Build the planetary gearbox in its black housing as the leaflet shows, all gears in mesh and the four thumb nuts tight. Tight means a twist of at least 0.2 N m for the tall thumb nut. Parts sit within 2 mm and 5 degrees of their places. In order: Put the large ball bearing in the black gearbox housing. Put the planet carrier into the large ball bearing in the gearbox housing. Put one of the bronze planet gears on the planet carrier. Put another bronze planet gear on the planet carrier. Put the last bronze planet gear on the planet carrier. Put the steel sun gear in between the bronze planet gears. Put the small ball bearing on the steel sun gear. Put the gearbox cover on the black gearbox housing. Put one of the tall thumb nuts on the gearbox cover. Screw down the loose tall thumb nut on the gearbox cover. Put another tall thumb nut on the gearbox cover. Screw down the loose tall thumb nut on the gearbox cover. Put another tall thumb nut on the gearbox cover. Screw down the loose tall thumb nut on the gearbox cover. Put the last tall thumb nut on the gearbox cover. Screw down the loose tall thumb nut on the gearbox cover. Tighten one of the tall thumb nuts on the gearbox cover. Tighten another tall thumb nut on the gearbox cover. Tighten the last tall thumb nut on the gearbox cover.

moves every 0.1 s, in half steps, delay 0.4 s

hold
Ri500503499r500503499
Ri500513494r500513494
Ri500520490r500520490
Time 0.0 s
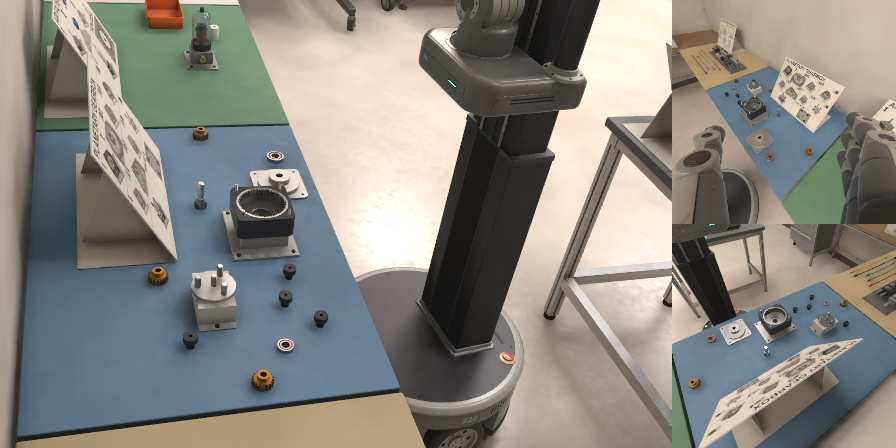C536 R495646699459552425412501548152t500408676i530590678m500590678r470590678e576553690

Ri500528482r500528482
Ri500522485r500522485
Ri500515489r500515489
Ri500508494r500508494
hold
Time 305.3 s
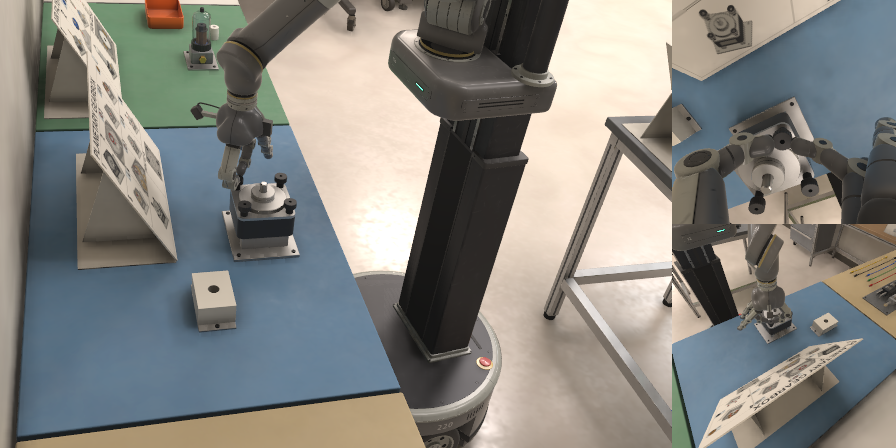C536 R473729595500600500527500596019t500476658i530618663m500518659r470614666e538587581

R498498502498424500500t500499500i500503497r500505496
R498498502500424500500i500505496m500502501r500507494
R500500500500424500500i500505495m500501501r500508494
R500500498500430500500i500504496m500501501
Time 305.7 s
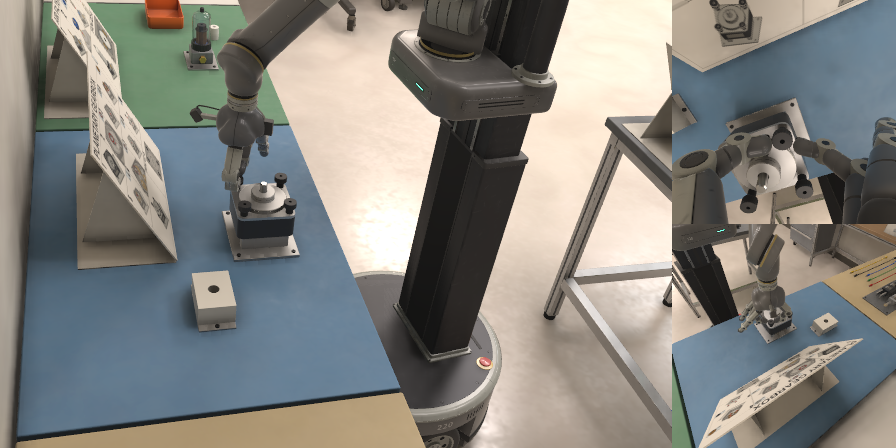C536 R473729595500600501509499600026t500472658i530618663m500522659r470615665e538587582

R500500500500458500500r500503497
Rr500501499
Ri500501499
R500500500r500504496
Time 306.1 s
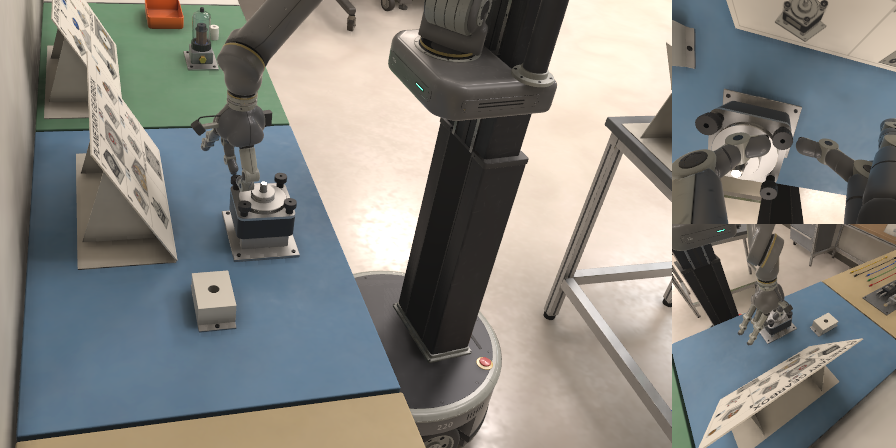C536 R473729595500600500447500585030t500472657i530623659m500525660r470624658e532581591

Rt500504500m500496500r500503497
Rt500505500m500495500
Rm500495500
Rt500504500m500495500
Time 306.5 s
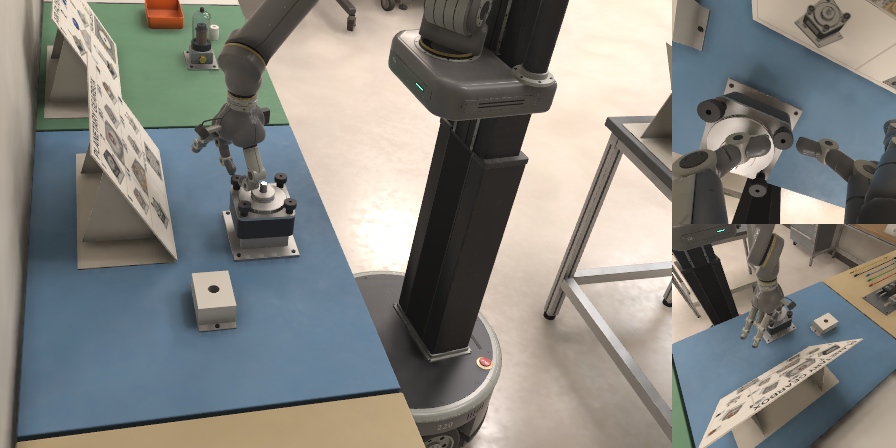C536 R473729595500600500442500582030t500472658i530624657m500525660r470622660e532581591

Rt500498500m500495500
Rm500498500
R500500500t500501499i500499502m500496498r500503497
Ri500497503m500496497r500500499
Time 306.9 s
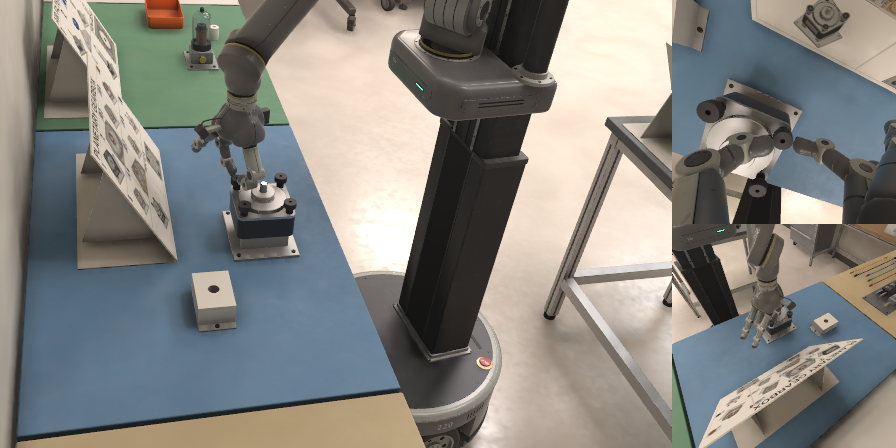C536 R473729595500600500442500582021t500476658i530624657m500521660r470621660e532581591

Rt500504499i500495505m500495497r500499501
Ri500493506m500495498r500499501
Rt500504499i500493506
Ri500496503m500494497r500499501
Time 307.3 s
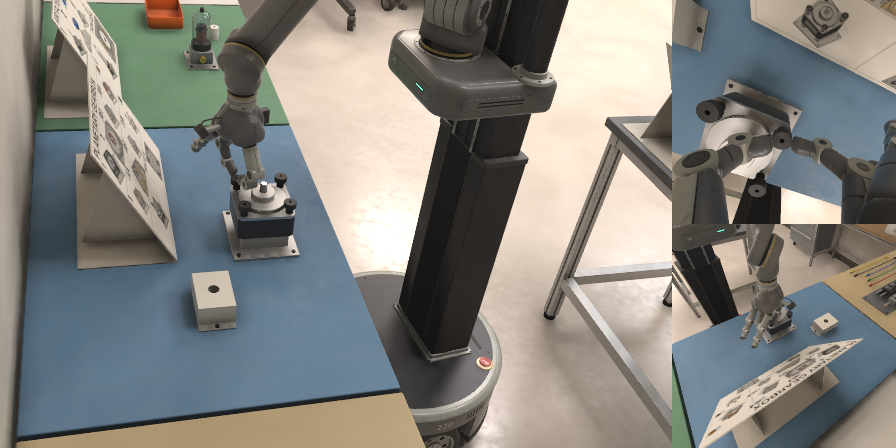C536 R473729595500600500443500582020t500475658i530624657m500518660r470621661e532581591

Rt500505498i500496503m500492497r500497502
Ri500497502r500496503
R500500500t500506498i500495504m500491496r500496503
Rt500506497i500494504m500490495r500494504
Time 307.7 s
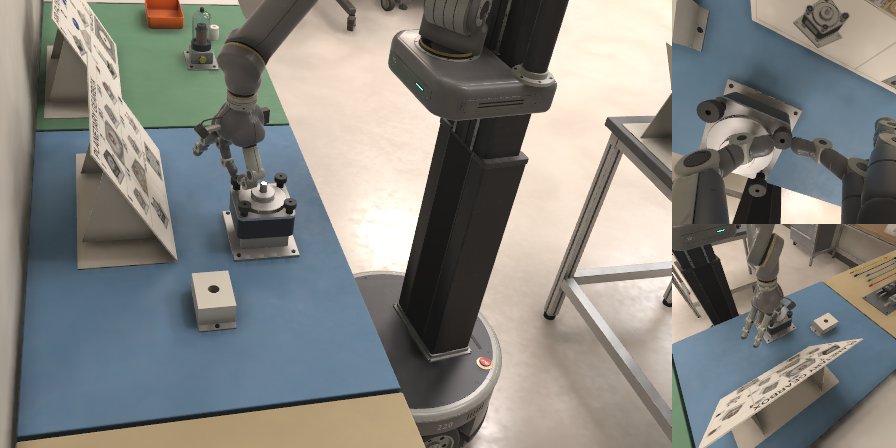C536 R473729595500600500443500582019t500476658i530617663m500518660r470618663e532581591

hold
Rt500507497i500497502m500488495r500494504
Rt500508496i500495503m500487494r500493504
Ri500494504r500493504
hold
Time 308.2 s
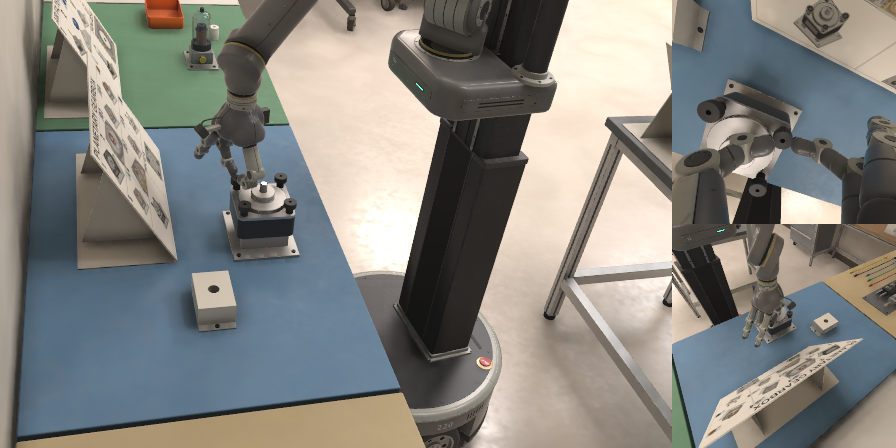C536 R473729595500600500443500582019t500476658i530610668m500518660r470612667e532580591

Ri500496502r500494503
Ri500498501r500494503
hold
Ri500498501r500495502
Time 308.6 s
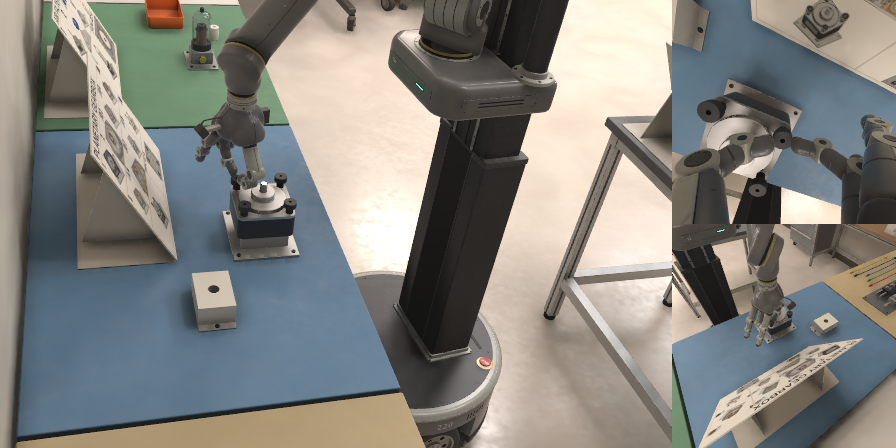C536 R473729595500600500443500582019t500476658i530605672m500518660r470604672e532580591

R500500500500506500500
R500500500500520500500
R500500500500528500500
R500502500500530500500i500498501r500499500
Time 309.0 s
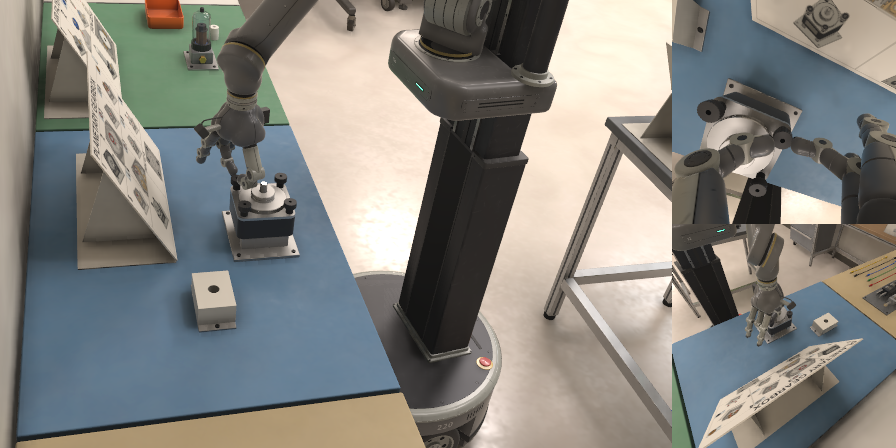C536 R473729595500600500442500582019t500476658i530602673m500518660r470598675e532580591

R500502500500532500500
R500500500500532500500
R500500500500530500500
R500500502500530500500
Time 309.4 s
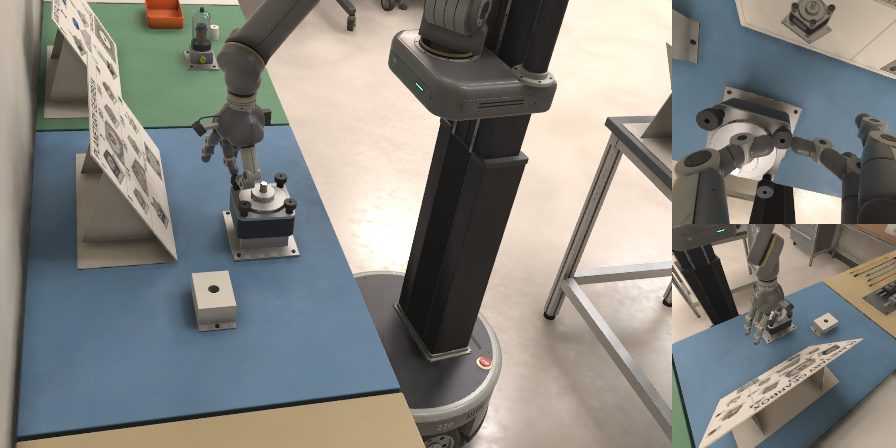C536 R473729595500600500458500591019t500476658i530600674m500518660r470595676e533582589

R500500502500530500500
R500500500500530500500
R498500500500532500500
R500500500500532500500
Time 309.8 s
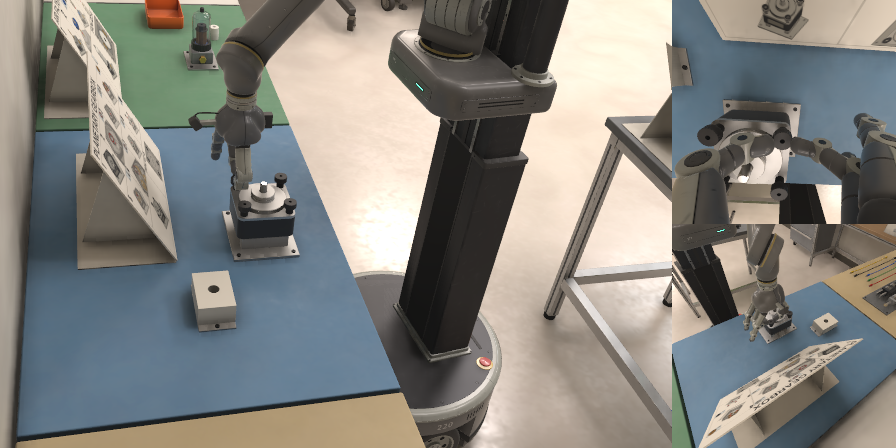C536 R473729595500600500480500598018t500476658i530599675m500518660r470594676e535583587

R500500500500530500500
R500500500500530500500
R500500500500532502500
R500500500500532500500
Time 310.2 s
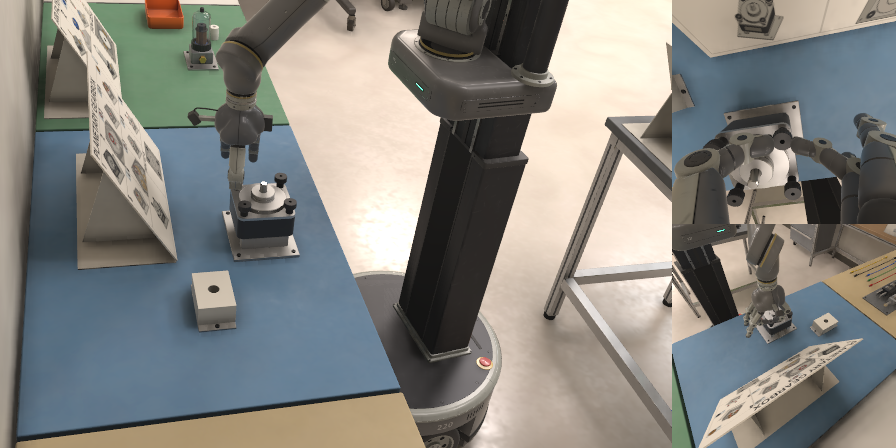C536 R473729595500600500504500600019t500476658i530599675m500518661r470594676e536585584

R502500500500530500500
R500500500500530500500
R500500500500524500500
hold
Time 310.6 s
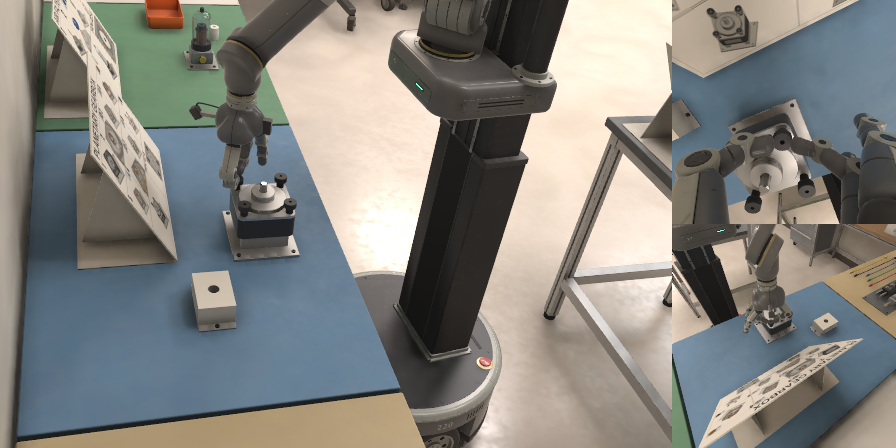C536 R473729595500600500524500597018t500476658i530599675m500518660r470594676e538586582

hold
Rt500506497i500499500m500490495e489486516
Rt500502499m500497499
Rt500499500i500501500m500501500
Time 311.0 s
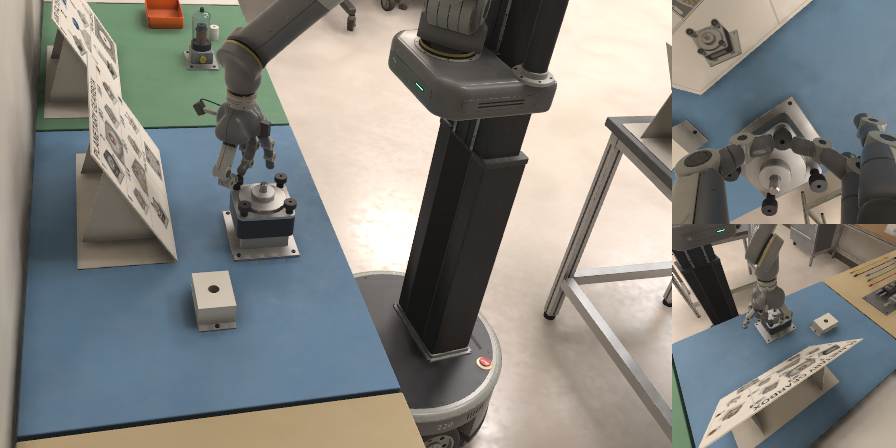C536 R473729595500600500542500591018t500476658i530599675m500518661r470594676e539588580

Rt500498500i500501500m500502500
Rt500496500m500504500
Rt500497500m500504500
Ri500509494m500504500r500511495
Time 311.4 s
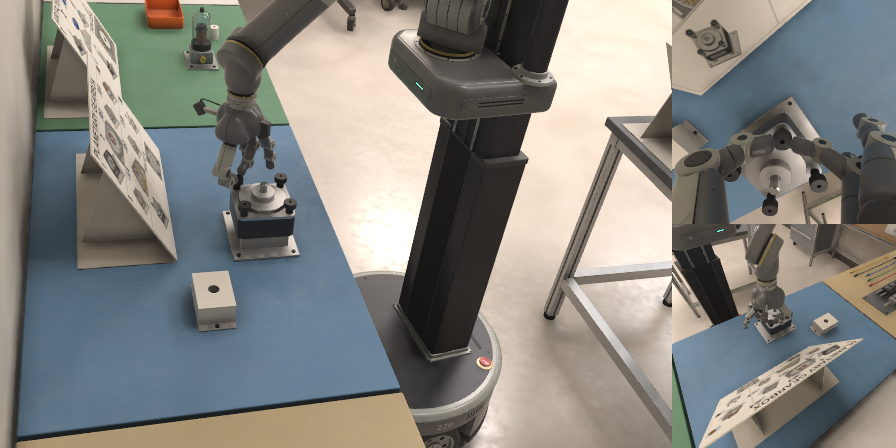C536 R473729595500600500542500591019t500476658i530598675m500518661r470594676e538586582

Rt500500499i500517489r500517491
Rt500501500i500519487r500521488
Rt500501500i500516489m500500499r500519487
Ri500510492
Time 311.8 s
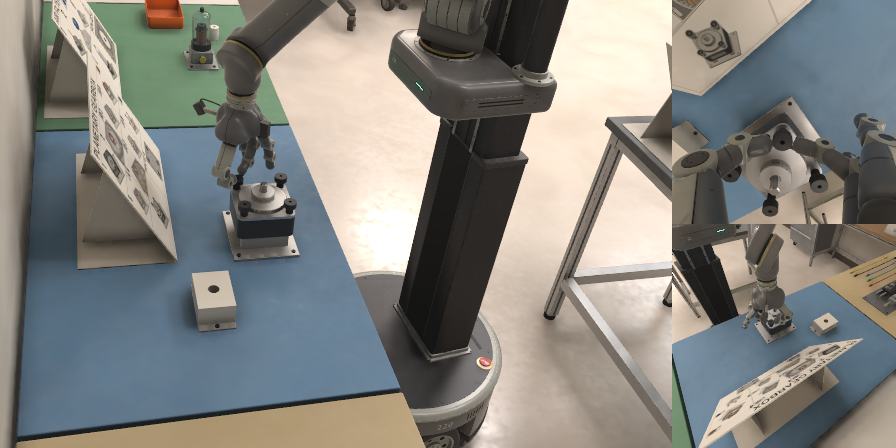C536 R473729595500600500542500591025t500473658i530599675m500522661r470594676e538586582

Ri500506495r500509493
Ri500504497r500505496
hold
Rt500498500m500503500r500501499
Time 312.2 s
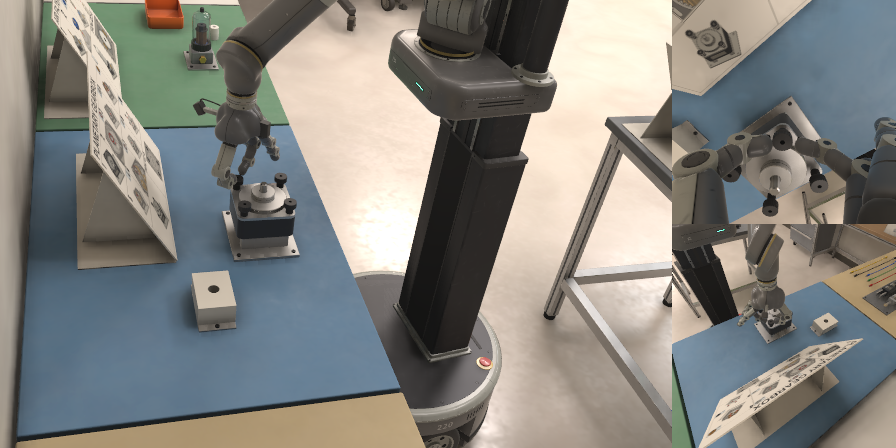C536 R473729595500600500542500591026t500474658i530619661m500523660r470617663e538586582

hold
Ri500502498m500502500
hold
R500496500
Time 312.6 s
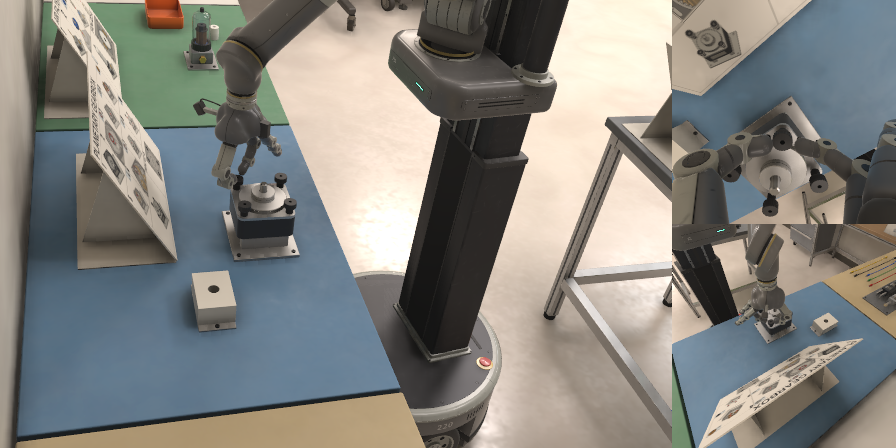C536 R473729595500600500542500591025t500474658i530624658m500523660r470624658e538586582

R500476500
R504458499500500502500
R522456488491498515500
R542466479483498529500
R546478480483498527500
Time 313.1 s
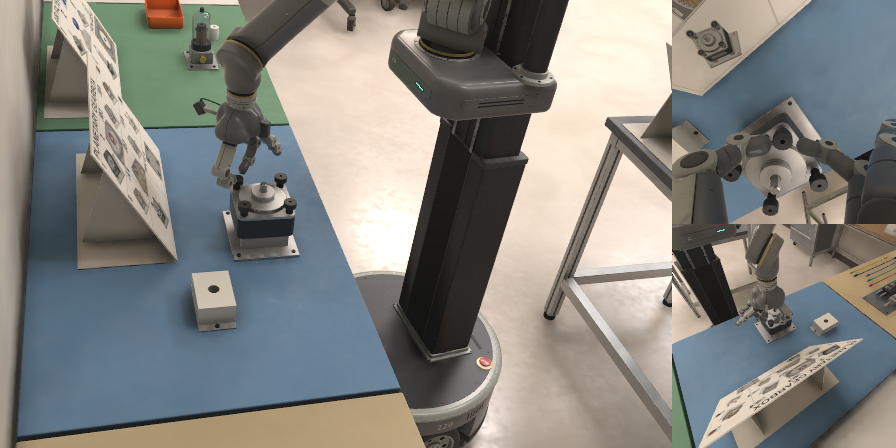C536 R473728595500600500542500591030t500472658i530623659m500525660r470625657e538586582

R535492488489498516500e507450556
R522502488492496511500
R520504487494496509500
R524502488494498509500
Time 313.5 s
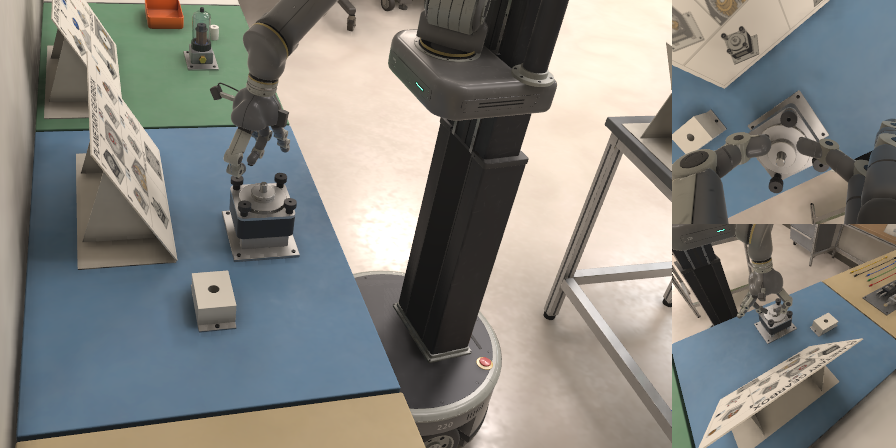C536 R480719591484598490539516591030t500472658i530623659m500525660r470625657e547571591

R526502488492498509500
R524504490493498507500
R522504488495498507500
R522502488498498502500
